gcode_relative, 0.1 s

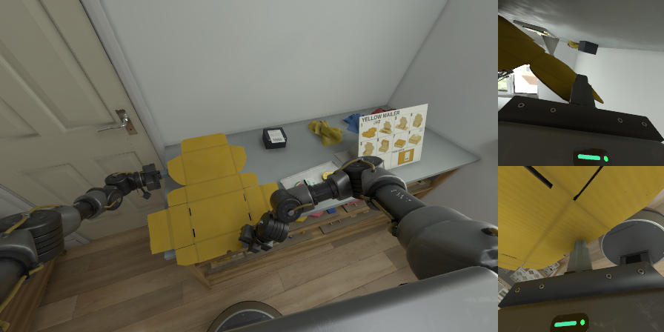R 379 -51 815, 16 39 -91, -36 -83 -42, 0. L 700 196 939, 32 -93 -17, 95 33 0, 0. Base. Head -11 46. Camera 129 -16 1513, 68 -13 -72, -19 -98 0

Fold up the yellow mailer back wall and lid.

T1 G91 G1 X0.3 Y0.5 Z10.7 A0.6 B-0.8 C-1.7 S0.0
